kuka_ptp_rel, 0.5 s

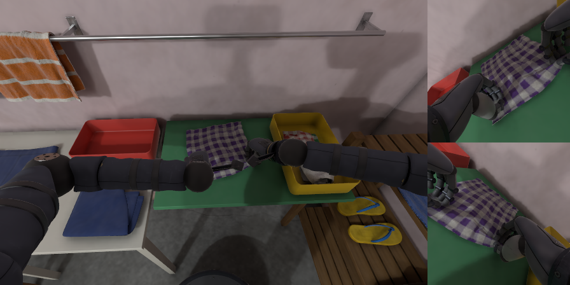R joints 65 49 -95 109 31 -44 65, 527 -133 833, 4 11 -99, 94 34 8, 2, tips 17 42 120, 21 57 123, 4 62 124, -12 61 122, -27 63 109. L joints 60 24 -94 111 17 -89 105, 482 28 833, 9 -7 -99, -98 -20 -8, 4, tips 16 -41 120, 21 -59 123, 4 -62 124, -13 -62 121, -28 -64 110. Torso joints 710. Base. Head 0 50. Camera 127 0 1417, 64 0 -77, 0 -100 0

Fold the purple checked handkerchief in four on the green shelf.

R: PTP_REL {A1 -4.11, A2 0.85, A3 2.36, A4 0.64, A5 -9.25, A6 2.05, A7 4.42}
R: GRIP(0.4)
R: SET_thumb({thumb_x -0.2, thumb_y 4.0, thumb_z -1.3})
R: SET_index({index_x 0.1, index_y -3.6, index_z -0.3})
R: SET_middle({middle_x 0.1, middle_y -4.1, middle_z -0.5})
R: SET_ring({ring_x 0.1, ring_y -4.2, ring_z -0.3})
R: SET_little({little_x -0.2, little_y -4.1, little_z 0.0})
L: PTP_REL {A1 -0.76, A2 -0.76, A3 -1.82, A4 -0.14, A5 -5.78, A6 -1.50, A7 1.87}
L: GRIP(0.5)
L: SET_thumb({thumb_x 0.0, thumb_y -4.6, thumb_z -0.7})
L: SET_index({index_x 0.0, index_y 3.8, index_z -0.9})
L: SET_middle({middle_x 0.1, middle_y 4.8, middle_z -0.6})
L: SET_ring({ring_x 0.0, ring_y 3.7, ring_z 0.0})
L: SET_little({little_x 0.0, little_y 4.2, little_z 0.0})
